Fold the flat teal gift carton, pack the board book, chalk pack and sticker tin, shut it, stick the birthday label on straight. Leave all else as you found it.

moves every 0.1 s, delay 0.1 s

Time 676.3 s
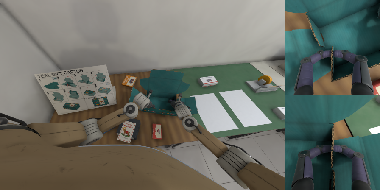C555 R562660348512565575599500484000t500492628i500506630e581601246 L508655338520587545588505453000t500508628i500493629e441604273 E514555

R501505499505500498500 L487487506501501499500t500500499i500500499
L494472505508497493500t500501498i500498499
R500506498504500499500 L500459503515492487500t500499498i500500499e468497512
R500507498 L499453506518491485500t500508500i500490501
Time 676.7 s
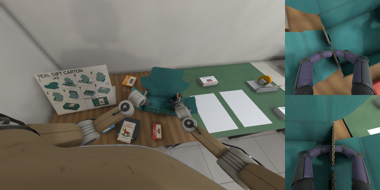C555 R562660348513564576599499484000t500492628i500506630e581601246 L503649341522585549589503454003t500511629i500492629e436605272 E514555

L494456511516490485500t500506502i500492502
L478472517511489486500t500505502i500493502e472494509
L461489522505488486500t500499501i500499501e467501488
L450499526502487485500e465504475
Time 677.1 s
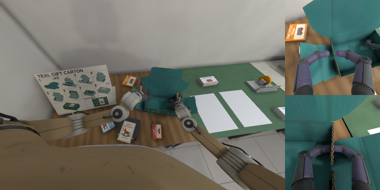C555 R562660348513563576599500484000t500492628i500506630e581601246 L499632346529566569594493467016t500517629i500485630e423602279 E514555

L447503526500487485500e467502475
L446504526500487486500t500496499i500505498e469498480
L449507524500488487500t500497500i500503500e474496485
L460521518500491490500t500496498i500506497e483497489
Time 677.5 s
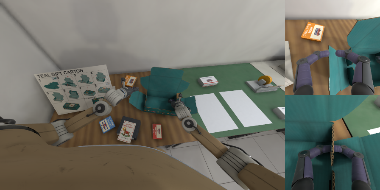C555 R562660348513563576599499484000t500492628i500506630e581601246 L477632358529559576595472486013t500515629i500486630e409602270 E514555

L474536510500495494500t500499501i500501501
L490547500501498497500t500497499i500505498
L501550494501499499500t500502502i500498502
L503534493t500501501
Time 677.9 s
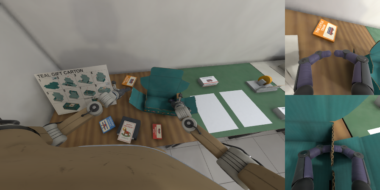C555 R562660348513563576599499484000t500492628i500506630e581601246 L465646363528556578592462494005t500511629i500490629e406602265 E514555

hold
L502500498i500499501
hold
L501499499
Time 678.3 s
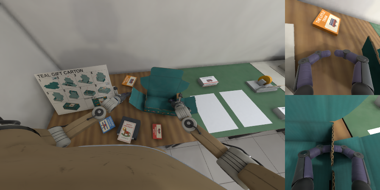C555 R562660348513563576599499484000t500492628i500506630e581601246 L466655361528555578592462494008t500512630i500488630e410604264 E514555

hold
L506502495500500502500t500502500i500498500
R500507498502500499500 L515506487499501505500e509503499
R500508498 L524508483499502506500t500503500i500497500
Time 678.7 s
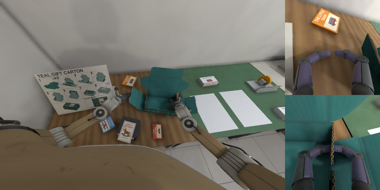C555 R562660348513563576599499484000t500492628i500506630e581601246 L467656360527556578593464494010t500513630i500487631e411604263 E514555

R500508498502500500500 L529507486500502505500
L530505490499501501500t500502500i500498500
L531499493498501497500
L528491495498501491500t500505500i500496500
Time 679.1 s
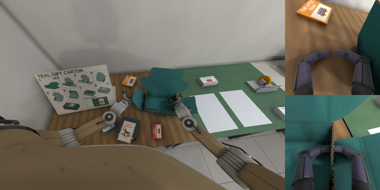C555 R562660348513564576599500484000t500492628i500506630e581601246 L479659355527559577594467492015t500516630i500485631e418606263 E514555

L525483495498501486500t500505500e502500499
L524478495498501484500t500509501i500494500e498500499
L523477496498502485500t500508501
L525478496497502487500t500512501i500492500
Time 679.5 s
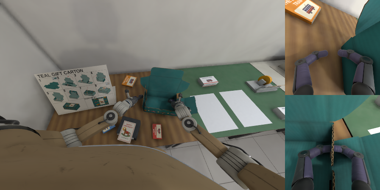C555 R562660348513564576599500484000t500492628i500506630e581601246 L490652353539554574586449492026t500523631i500480631e421607262 E514555

L526480495497502489500t500510500i500493500
L528485494498503492500t500511499i500490500
L529492494498506496500t500512503i500490504
L526499495498509504500t500511504i500491505
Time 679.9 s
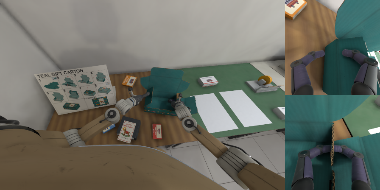C555 R562660348513564576599500484000t500492628i500506630e581601246 L502645351550550571577437491046t500534630i500471631e424607262 E514555

R500508497500500499500 L522506496498511514500t500509505e510495521
R500509497 L515511498498510522500t500501500i500501498e514494525
R500509497500500500500 L508515500499505525500t500497498e519494522
L504515500501501523500t500489496i500505495
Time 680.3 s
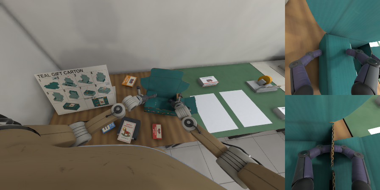C555 R562660348513565575599499484000t500492628i500506630e581601246 L510648350546563562587455481059t500542633i500466634e429606270 E514555

L501512500503499520500t500492500i500502500
L498510500503498516500t500492500i500504500
L497508500503498514500
L497506500503498512500i500503500
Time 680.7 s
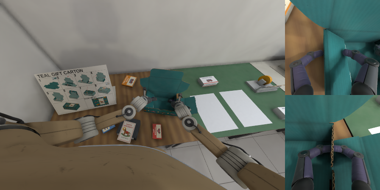C555 R562660348513565575599500484000t500492628i500506630e580601246 L509654350527571565596481481047t500533632i500470632e437603276 E514555

L496505500503498511500t500498499
L496504500503498511500t500495498i500504497
L496504500503498512500t500495498i500504497
R500507498 L497503500503499510500i500504497
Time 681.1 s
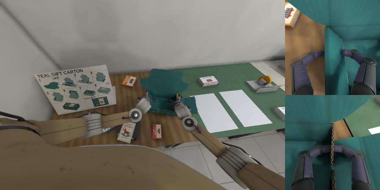C555 R562660348513565575599500484000t500492628i500506630e580601246 L508656350513571569599498483040t500530630i500473631e443601279 E514555

L496502500t500494498i500505498
R500506498 L496502500500500500500i500505499
R499505498500500500500 L495502500500501497500t500494499i500505499
R499504498 L497501500500501496500t500494499i500505499
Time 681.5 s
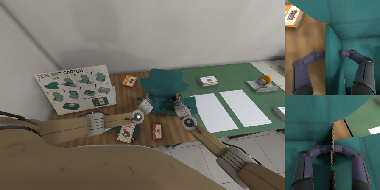C555 R562660348513566574599500484000t500492628i500506630e580601246 L506658351509571570599504484030t500525629i500479628e445600280 E514555

R499504498500499500500 L498501499t500494499i500505499
R499503498499499500500 L498502499500500498500t500494498i500506498
L499502499t500493498i500506498e497499502
L499501499t500493498i500506498
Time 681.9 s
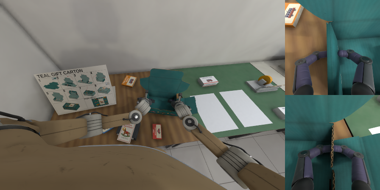C555 R562660348512567574599500484000t500492628i500506630e580601246 L505659350512571570599500483019t500520628i500485627e443601279 E514555

Lt500493498i500507498
Lt500493498i500508498
Lt500493498i500509498
L500500499t500493498i500510497
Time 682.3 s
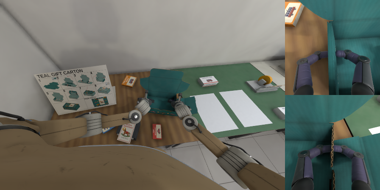C555 R562660348512566574599500484000t500492628i500506630e580601246 L505659350512571570599500483010t500514628i500488627e442601280 E514555

Lt500493497i500511496
L500499499500500500500t500492497i500512495
Li500513494
Lt500491496i500514493
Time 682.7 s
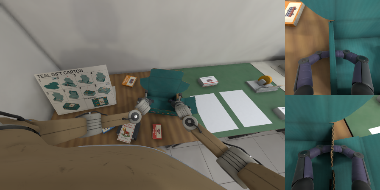C555 R562660348512566574599500484000t500492628i500506630e581601246 L505659350511571569599500484005t500511628i500490627e442601280 E514555

Lt500491495i500515492
Lt500490495
L502499500t500493496i500512494
Lt500496498i500507497
Lt500499500i500502500
Lt500502500i500499500
L502499500t500503500i500497500
L502499500500501500500t500503500
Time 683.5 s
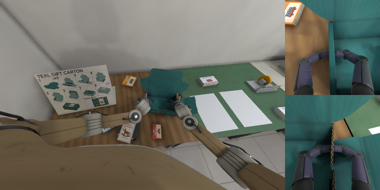C555 R562660348512566574599500484000t500492628i500506630e580601246 L505659350511571569599500484007t500512629i500488628e442601280 E514555

hold
hold
Lt500499501i500498502
Lt500497500i500502501
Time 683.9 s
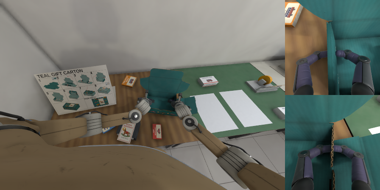C555 R562660348512566574599500484000t500492628i500506630e580601246 L506659350512571569598500483013t500515629i500486628e442601280 E514555

Lt500494498i500506498
Lt500493496i500510495
Lt500495497i500507496
L500499499t500499499i500504498
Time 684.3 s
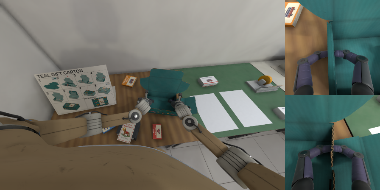C555 R562660348512566574599500484000t500492628i500506630e580601246 L505659351512571569599500483007t500511628i500488629e442601280 E514555

Lt500499500i500504498
Lt500498499i500507497
Lt500496497i500509495
L500500499t500494496i500512493
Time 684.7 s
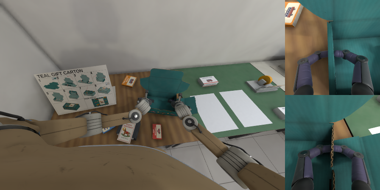C555 R562660348512566574599500484000t500492628i500506630e581601246 L505659351512571569599500483006t500510628i500488629e442601280 E514555

Lt500493496i500514492
Lt500492495i500516490
Lt500491494i500518488
Lt500490494i500519488
Lt500488494i500521487
Lt500488493
L500503499i500522486
L500507499
L500510499
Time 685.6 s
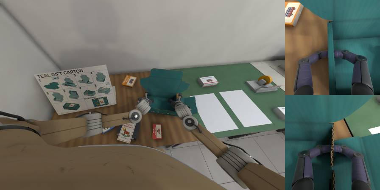C555 R562660348512566574599500484000t500492628i500506630e581601246 L506659351512571569599500483005t500509628i500488629e443601280 E514555

L500513499t500489493i500519489
Lt500495498i500509497
L499512498t500501501i500500501
Lt500504501i500498501
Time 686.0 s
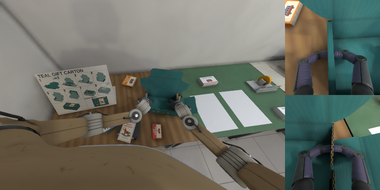C555 R562660349512566574599500484000t500492628i500506630e581601247 L506660351512572568599499483005t500508627i500487629e444601280 E514555

L499511499t500505501i500497500
Lt500504500
L498509500
hold
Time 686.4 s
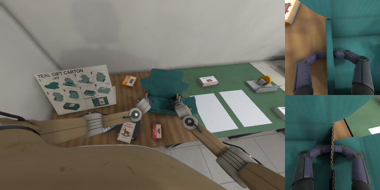C555 R562660348512566574599500484000t500492628i500506630e580601247 L506661351513574566598499482013t500513628i500484629e443601280 E514555

L497509500505499500500
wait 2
R499501499t500508496i500486491 L498508500t500500502i500499501
R499500499t500501499i500497499 L498508501t500498500i500504499
R499498499t500498500i500501500 L498507501t500497501i500503501
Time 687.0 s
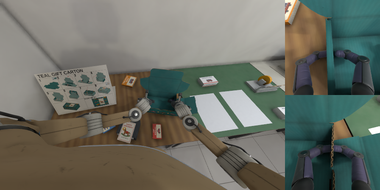C555 R562660348512567573599500484000t500492628i500506630e580601247 L506661351513574566598499482014t500514629i500483630e443601280 E514555

R499496499t500499500 L498507501t500496501i500504501
R499488497t500498500i500503500 L498506501i500498501
R499477495499499501500t500496500i500504500 Lt500497500
R499461492498498502500t500487500i500515499 Lt500497500
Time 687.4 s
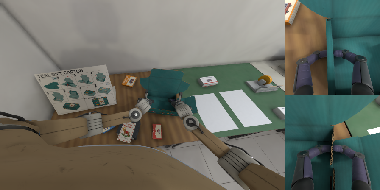C555 R562657347512567573599500484003t500489629i500509631e581601245 L506660351513573567598499482009t500510630i500484631e443601280 E514555

R500447489498497503500t500494501i500507500e519499489 Lt500501499i500502499
R504444489496497505500t500495501i500508500e511501490 Lt500495496i500512494
R512449491495497506500t500501501i500501500 Lt500490492i500520488
R530469491499501508500 Lt500487490i500523485
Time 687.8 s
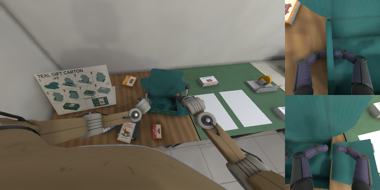C555 R562636343505571571599505488021t500481630i500518631e588602241 L506660351513573567598499482006t500508629i500486630e443601280 E514555

R549489490505505510500t500503500 Lt500488492
R558501488508507511500t500505499i500496498e498507472 Lt500488491
R562504487510507511500t500504500i500496500e509503476 Li500522485
R559506489510507511500t500503498i500493497e515500480
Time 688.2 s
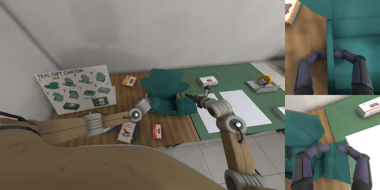C555 R583631339499566575596521483016t500484630i500517630e583606231 L506661351512573567598499483004t500507628i500486630e443601280 E514555

R556511490509507510500t500501501i500498501
R540525492506505507500t500502499i500495498
R522541495503503503500t500498501i500501502
R507548498t500499500i500501501
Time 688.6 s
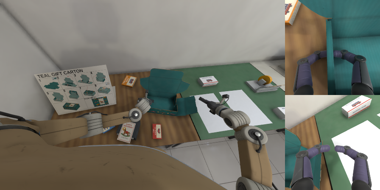C555 R603640336498557582591535478009t500487629i500512629e589605225 L506660351513573567598499483004t500507628i500486630e443601280 E514555

R497547500t500499501
R483532502500500498500
R472517504499500496500t500499500i500501500
R463511505498499496500
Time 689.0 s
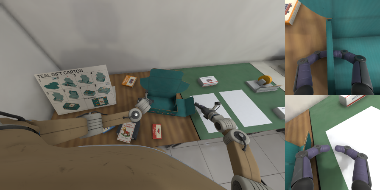C555 R601656337498556583591535478011t500486630i500514630e586606226 L506660351512573567598499483005t500507628i500486630e443601280 E514555

R462507505498499496500t500497500i500502500
R465502505499500499500
R467497505500500503500t500495500i500504500
R471488505502499510500e492501501
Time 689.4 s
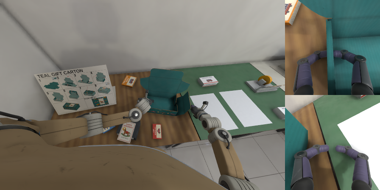C555 R587659338499558582592533478015t500483630i500515630e577608226 L506660351513573567598499483004t500507628i500486630e443601280 E514555

R475481504504499516500t500493500i500506500
R476477504504499516500t500493501
R475477503503499513500t500493500i500505500
R474478504503499512500t500491501i500507500
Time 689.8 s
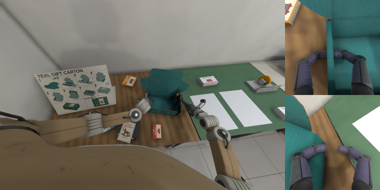C555 R576651340486553584583552481028t500476630i500521630e574608227 L506660351513573567598499483004t500507628i500486630e443601280 E514555

R472482504503499510500t500492501i500505500
R471487504502497507500t500486503i500511504
R470494504500494503500t500488502i500510504
R476501504497491494500t500489504i500509505
